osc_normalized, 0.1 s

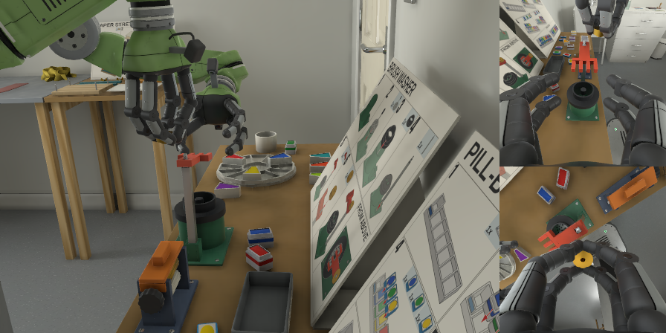R 397 -43 1002, 0 0 -100, -53 -85 0, 0, tips 19 -5 145, 18 6 145, -18 6 145, -18 -5 145. L 430 77 954, -1 -95 -32, -100 1 0, 61, tips 18 39 147, 18 -39 146, -18 -39 146, -18 39 146. Base. Camera 611 -721 1197, -13 93 -34, 99 12 -5

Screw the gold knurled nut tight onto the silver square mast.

[0.000, 0.000, 0.000, 0.000, 0.000, 0.000, 1.00, 0.000, 0.000, 0.000, 0.000, 0.000, 0.000, 0.000, 0.000, 0.000, 0.000, 0.000, 0.000, -0.004, -0.055, -0.023, 0.004, -0.004, 0.007, 0.02, 0.000, 0.000, 0.000, 0.000, 0.000, 0.000, 0.000, 0.000, 0.000, 0.000, 0.000, 0.000, 0.000, 0.000, 0.000]
